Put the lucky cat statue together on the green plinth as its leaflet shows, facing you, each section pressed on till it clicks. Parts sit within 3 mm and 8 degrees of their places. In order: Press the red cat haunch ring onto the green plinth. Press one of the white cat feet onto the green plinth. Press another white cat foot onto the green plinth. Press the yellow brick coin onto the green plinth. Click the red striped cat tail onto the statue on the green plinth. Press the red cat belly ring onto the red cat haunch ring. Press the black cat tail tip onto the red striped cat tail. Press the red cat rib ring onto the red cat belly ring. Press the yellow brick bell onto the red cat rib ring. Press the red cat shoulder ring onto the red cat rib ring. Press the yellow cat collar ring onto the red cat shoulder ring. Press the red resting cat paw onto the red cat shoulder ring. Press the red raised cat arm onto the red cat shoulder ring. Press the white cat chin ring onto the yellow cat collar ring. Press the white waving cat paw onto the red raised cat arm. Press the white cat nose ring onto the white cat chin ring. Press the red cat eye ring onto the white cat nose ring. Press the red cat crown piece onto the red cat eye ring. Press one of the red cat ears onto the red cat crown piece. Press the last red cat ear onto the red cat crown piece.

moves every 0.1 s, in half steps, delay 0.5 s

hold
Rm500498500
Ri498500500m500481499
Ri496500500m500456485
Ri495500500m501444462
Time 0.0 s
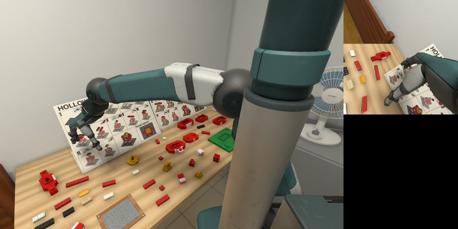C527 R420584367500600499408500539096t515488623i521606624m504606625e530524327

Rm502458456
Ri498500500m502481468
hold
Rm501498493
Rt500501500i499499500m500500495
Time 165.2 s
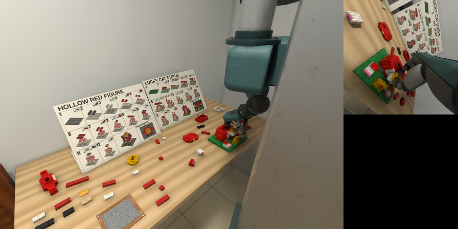C527 R571606420532591526436500577010t516529624i517563625m507545562e570473416

Rt501499500i500502500m500498508
Rm499500506
R498496499t501494500i500506500m499501505
R491478501498496499500t500482500i500518500
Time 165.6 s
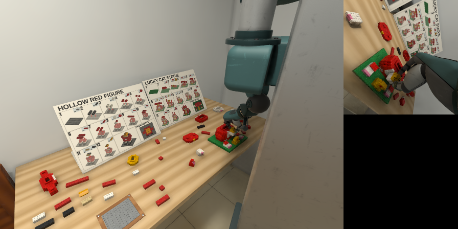C527 R571605420532591526436500577017t514525624i515568625m507544563e570473416

R476460501495488496500t500480500i500520500
R439454500489470489500m500501502
R400458499485454483500
R378460496486446481500
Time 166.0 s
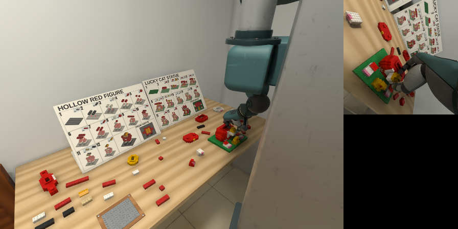C527 R571605420532591526436500576020t515523624i515571625m506543571e570473416

R370462488492446483500
R368464483497446486500
R366466478500446489500
R366466474504450491500
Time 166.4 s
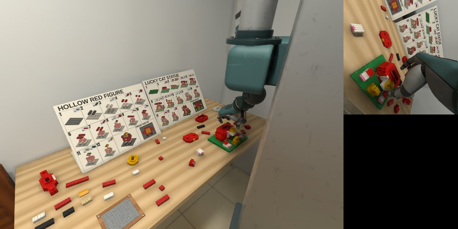C527 R560597420533590527423509563049t515504624i515591625m506544574e559460412

R365468471507452494500
R365468469508454497500
R366468467511458500500
R369468466510462502500
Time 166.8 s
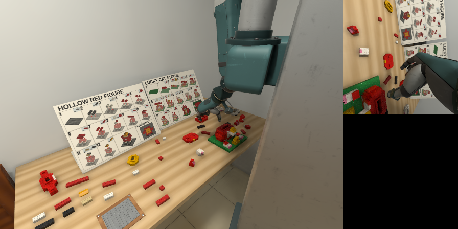C527 R534589418531588537407520529050t515503624i515591625m506544575e541448400

R369468466511466505500
R371466467510470507500
R371466467509474510500
R371464467507480514500
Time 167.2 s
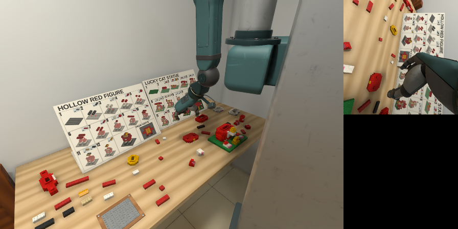C527 R507583413519584550403523499050t515503624i515591625m506544575e529442386

R372462468504486517500
R378462470505490519500
R385464475505490524500
R403472483508492523500
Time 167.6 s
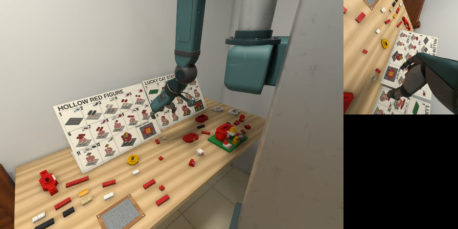C527 R481576407504581559404520480050t515503624i515591625m506544575e521439375

R424482490510492522500
R458492495
R484498496504498506500
hold
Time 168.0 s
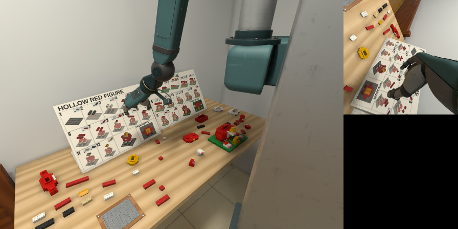C527 R455568402489578562404508472050t515503624i515591625m506544575e516440367

hold
hold
hold
B497500500
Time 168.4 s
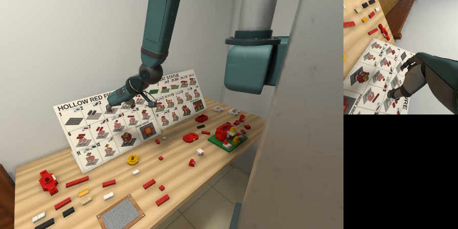C527 R444565401479574564405501469050t515503624i515591625m506544575e514443365

B489500500
B476500500
B462500500
B451500501
B442500501
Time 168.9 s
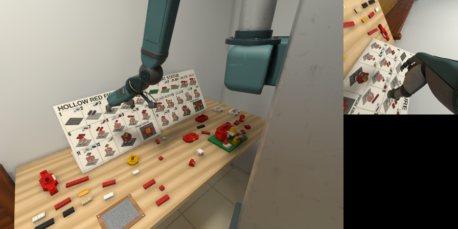C527 R444566401479573565405500469050t515503624i515591625m506544575e514443364

B436500501
B433500500
B432500500
B434500501
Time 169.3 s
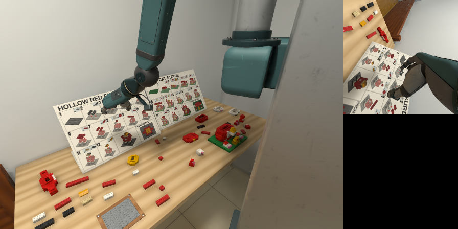C527 R439566391479573564405500469050t515503624i515591625m506544575e506443353

B438500501
B446500501
B456500500
B468500500
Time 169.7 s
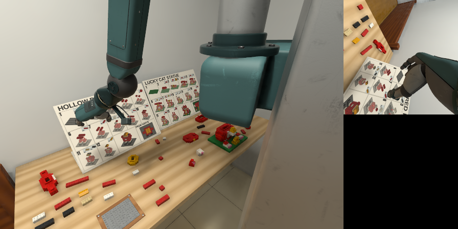C527 R425566369479573565405500468050t515503624i515591625m506544575e493443330

B480500500
hold
hold
hold
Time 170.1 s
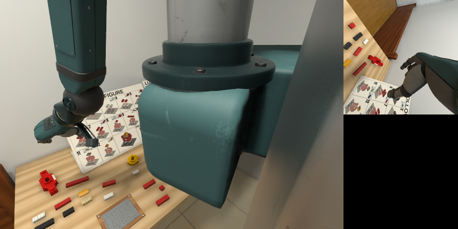C527 R412566347479573565405500468050t515503624i515591625m506544575e481443310

hold
hold
hold
hold
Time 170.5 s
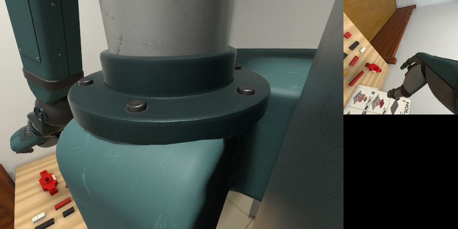C527 R409566341479573565405500468050t515503624i515591625m506544575e478443306

hold
R500504500
R501514498e500514500
R500528500e500528500
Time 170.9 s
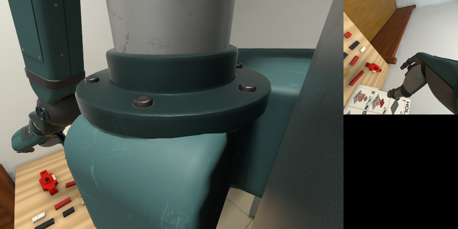C527 R409566342479573565405500468050t515503624i515591625m506544575e478443306

R500540500e500540500
R500548500e497548501
R501548498e497548501
R500544500e500544500
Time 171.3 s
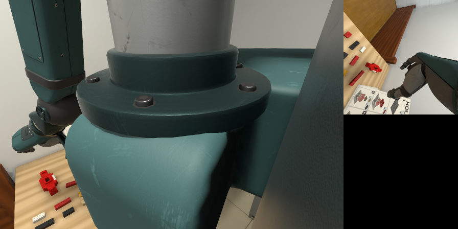C527 R409566342479573565405500468050t515503624i515591625m506544575e478444306

R500544500e500546500
R500544500e500546500
R500544500e500544500
R501544498e500544500
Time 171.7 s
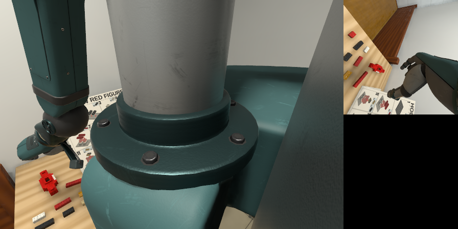C527 R409575342479573564405500468050t515503624i515591625m506544575e478453306

R501544498e500544500
R500540500e500542500
R500540500e500540500
R500540500e500540500
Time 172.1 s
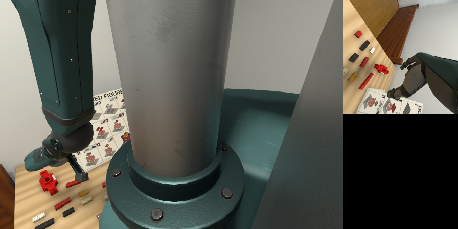C527 R409584342479573565405500468050t515503624i515591625m506544575e478463306

R501540498e500542500
R500540500e500542500
R500542500e500542500
R500540500e500542500
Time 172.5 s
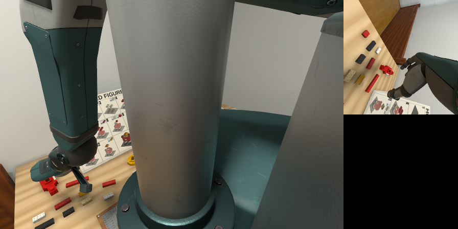C527 R409593342479573565405500468050t515503624i515591625m506544575e478471306

R503538499e503538499
R503528499e505530498
R500516500
hold
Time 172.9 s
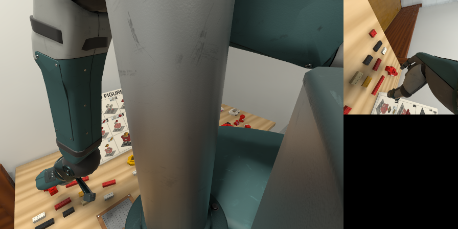C527 R409601342479573565405500468050t515503624i515591625m506544575e478480306

hold
hold
hold
hold
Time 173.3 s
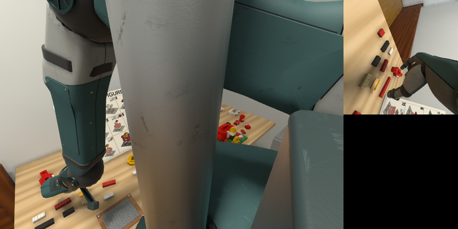C527 R409608342479573565405500468050t515503624i515591625m506544575e478486306

R490478504
R475460513499500497500
R444462529498500495500
R416480545497502492500
R397502554495502491500
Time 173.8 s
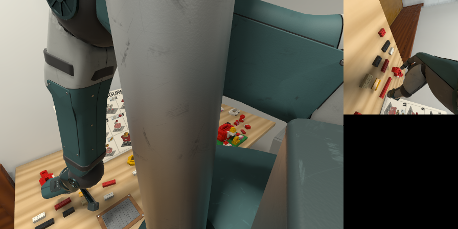C527 R409609342479573565405500468050t515503624i515591625m506544575e478486306

R390516553495502491500
R396530550497502492500
R410542542496500494500
R438552528497500497500
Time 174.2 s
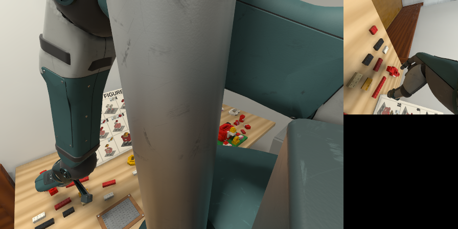C527 R401603346481574564405502468050t515503624i515591625m506544575e478486306

R464554513
R486536503
R496516498
hold
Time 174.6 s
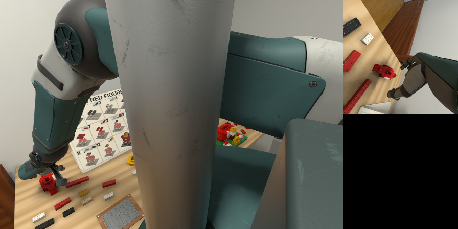C527 R380607357486578562405508469050t515503624i515591625m506544575e474507309

R501500498500500500500
hold
R500500500
hold
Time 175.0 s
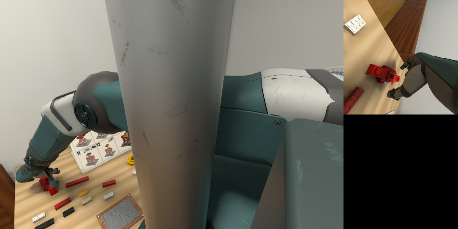C527 R373615360488578561405509470050t515503624i515591625m506544575e473520309

hold
R501514498
R501530498t500504500i500495500
R501536498t500506500i500496500m500500499
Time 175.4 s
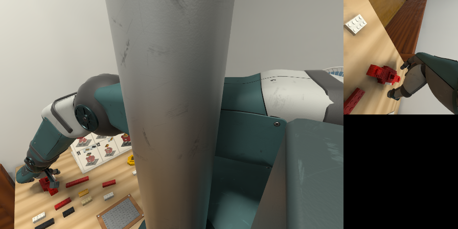C527 R374615360488578561405509470050t515503624i515591625m506544575e473521309

R501528498t500504500i500496500m500499500
R501516498t500505500i500497500m500500499
Rt500500501i500499500m500499500
hold
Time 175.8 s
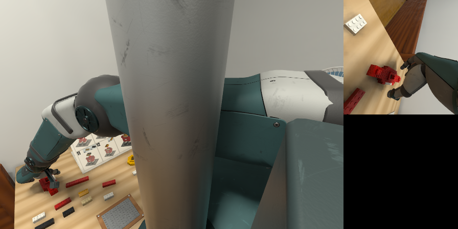C527 R374617360488578561405509470050t515503624i515591625m506544575e473524309

Rt500504500i500495500
Rt500502500
Ri500495500m500501500
Rt500503500i500495500
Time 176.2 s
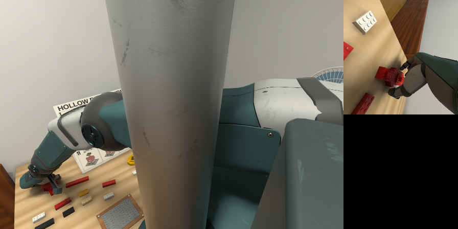C527 R373622360488578561405508470042t515508624i515586625m506544574e474528309

Ri500495500
Rt500498500i500499500
Rt500502500i500497500m500500499
Rm500500497
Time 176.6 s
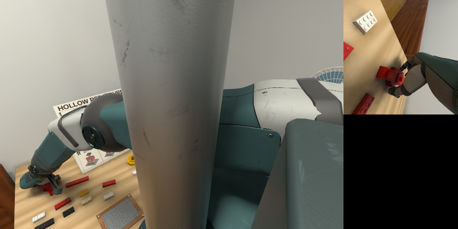C527 R374622360488578561405508470038t515510625i515582625m506543574e474528309

Ri500496500
Rt500504500m500500497
Ri500496500m500500497
Ri500496499
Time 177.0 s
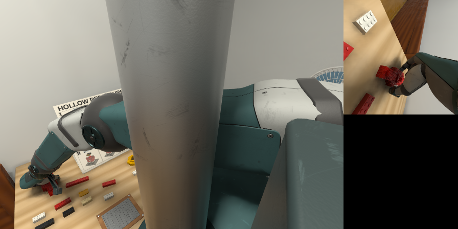C527 R373622360488578561405508470037t515510625i515579626m506544573e474528309

Rt500504499
R502498501t500506499i501494499m500500499
R504486500t500508499i501492499m500500497
R510472498501498498500t500508500
R531466494503496497500t500508500i501491499m500500497
R559470488507494494500m500500497
R591474480510492496500
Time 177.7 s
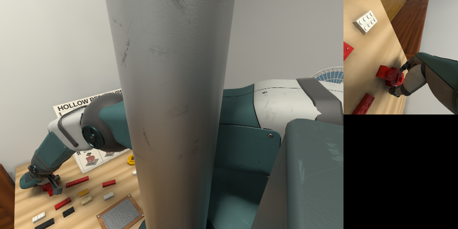C527 R374622360488578561405509470036t515511624i515578625m506544569e474528309

R612476476515490495500m500501498
R626480475516490498500
R630484481516494498500
R632490491512498498500
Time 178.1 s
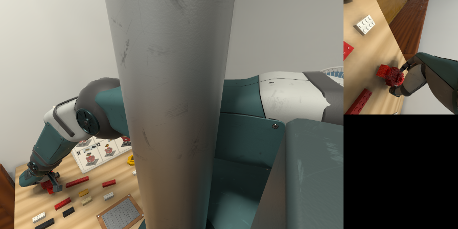C527 R378618359488577562406510468034t515512624i515578625m506544566e473514310

R633494498507504499500
R633496504504508500500
R632498510503512499500
R633500515500516500500
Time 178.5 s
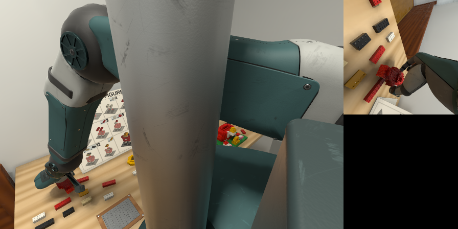C527 R400613354484571569408515463035t515512624i515578625m506545563e478493310

R633502519497520501500
R631504525497524503500
R628508530495528502500
R626512536492532503500
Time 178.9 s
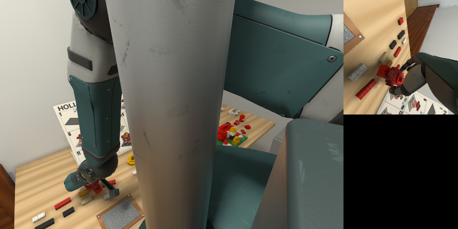C527 R426611353486567573407517467035t515512624i515578625m506545563e483483314

R625516542490536502500
R621520547490538504500
R614522548490538504500
R598522546491536505500
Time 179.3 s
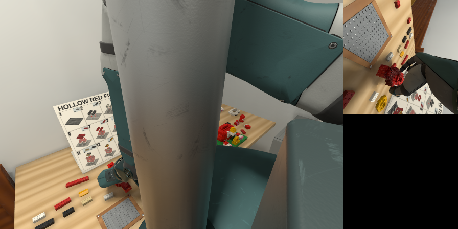C527 R453612356496568573403515480035t515512624i515578625m506545563e490481322

R579518540493532506500
R560516532494524504500
R544514525495518502500
R524518515497510501500
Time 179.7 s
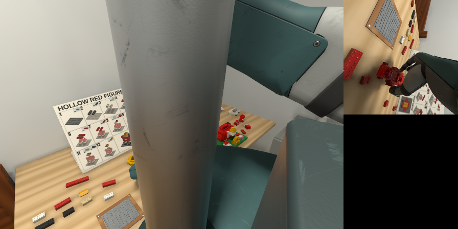C527 R477615364511574567401512504035t515512624i515578625m506545563e500483333

R510522507
hold
R500504500
hold
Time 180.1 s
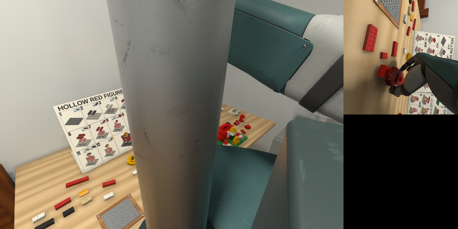C527 R492619371521578559403509523035t515512624i515578625m506545563e507485340

hold
R500498504485514505500
R500496506469530511500t500507500i500493500
R501496509461540516500t500506500m500500501
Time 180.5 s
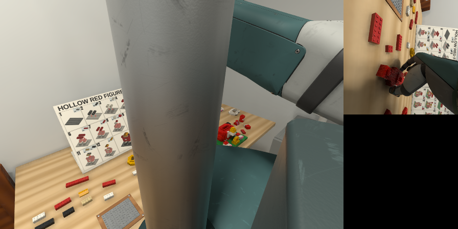C527 R494622372523578558404509526035t515512624i515578625m506545563e508488342

R501496509462546519500t500505500i500494500m500499502
R501496509464550519500
R502498510467552521500m500499502
R503498508474548520500i501496499
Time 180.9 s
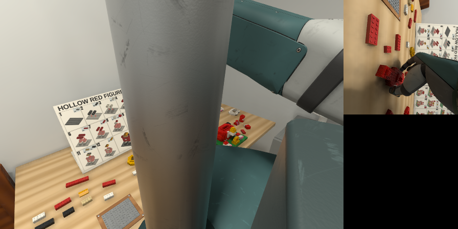C527 R494622372525584548406508534035t515512624i515578625m506545563e509485341

R504500506480542517500m500500502
R501500503489526511500
Ri500497500
Rt500504500
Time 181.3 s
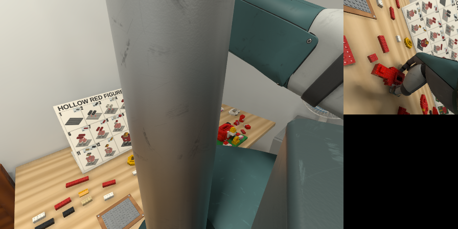C527 R494622373523596516422508562033t515512625i515576626m506544565e512481341

hold
R502500501500500500500t500503500i500497500
Rt500501500i500499500
Rt500499500i500501500
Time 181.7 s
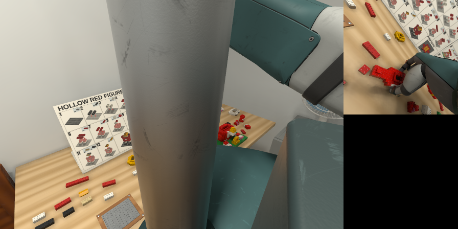C527 R494622373516599503435509575033t515512625i515576625m506544567e514480341

Rt500496500i500503500
Rt500495500i500505500
Rt500492500i500510500m500500503
Rt500497500i500508500m500500505
Rm500500505
Rm500500504
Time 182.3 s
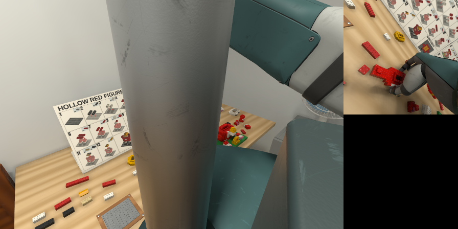C527 R494622373516599503435509575035t515511625i515578625m506544567e514480341

hold
Rm500500502
hold
hold
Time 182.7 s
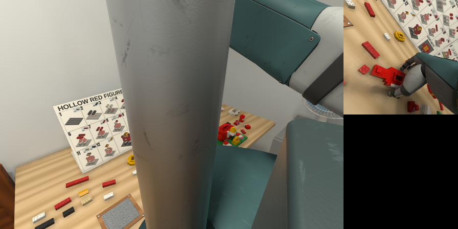C527 R494622373516599503435509575045t515506625i515587625m506544571e514480341

R501478498503496499500i500498500
R500460496508490497500t500502500i500496500m500500498
R499462491521472492500m500500497
R500478485534456486500t500503500i500497500m500500497
R501492483543448481500t500500499i500502500m500500502
R500498485545450480500
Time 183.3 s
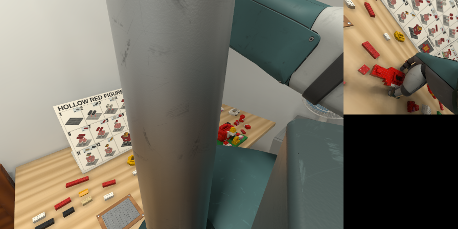C527 R494621373517599503434509575045t515506625i515587625m506544574e514479341

R501508487538460481500t500499500
R502514490530470486500
R500512494517484492500
hold
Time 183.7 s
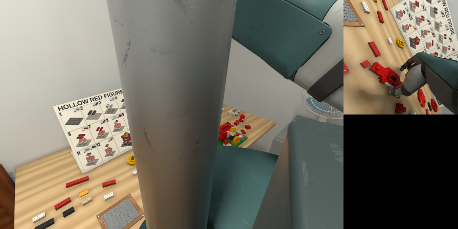C527 R494615372520594529417501556040t515508625i515583625m506544572e513476338

hold
hold
R497500497494504504500
R494500493486510507500
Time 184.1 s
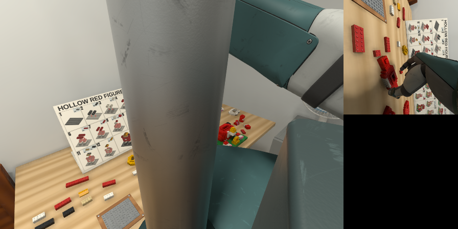C527 R495617370520583553407500536043t515507624i515586625m506544575e509483340

R489500489481514509500
R488504488478516510500
R489512491482514507500
R492520494489510506500t500504500i500496500
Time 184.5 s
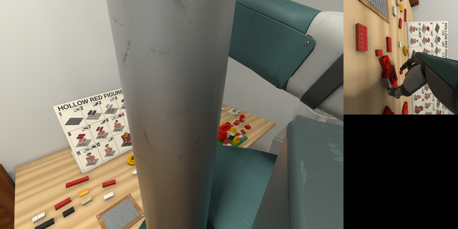C527 R494617370520583552407500536043t515507625i515586625m506544575e509483340

R497524497495504502500
R499522497t500501500i500499500
R498514499t500503500i500496500m500500498
Rt500501500i500499500m500499500
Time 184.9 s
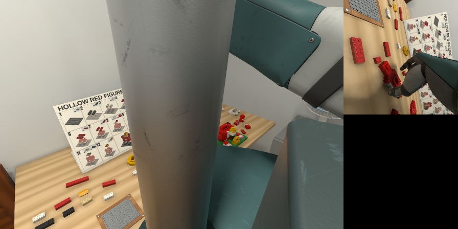C527 R492618368519590538411500546043t515507625i515586625m506544575e509481339

R500500500t500503500i500496500m500500499
Rt500503500i500495500m500500501
Rt500504500
Rt500504500i500495500
